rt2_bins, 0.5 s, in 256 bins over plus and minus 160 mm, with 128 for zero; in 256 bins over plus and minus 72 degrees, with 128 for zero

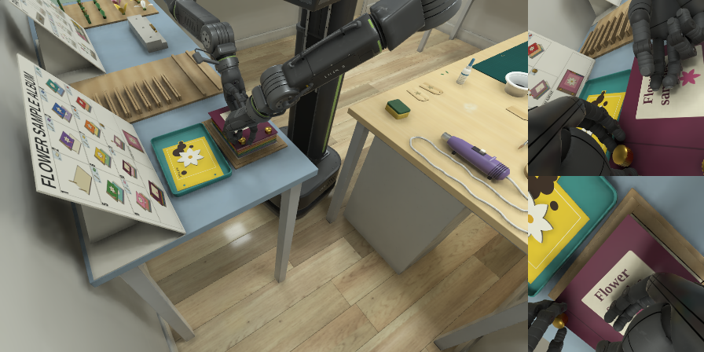R 449 164 886, 23 95 -21, -5 -21 -98, 18, tips 13 24 104, 20 55 105, 5 55 105, -8 34 56, -18 33 50. L 506 228 859, -1 2 -100, -50 87 2, 27, tips 13 -20 104, 20 -62 104, 5 -58 105, -9 -35 51, -18 -33 47. Base. Camera 845 657 1368, -45 -46 -77, -72 69 1

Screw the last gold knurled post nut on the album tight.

0 128 128 128 128 128 128 186 128 128 128 128 128 128 128 128 128 128 128 128 128 128 128 127 127 127 129 129 166 173 128 128 128 129 133 129 128 128 129 128 128 130 129 128 129 128 128 128
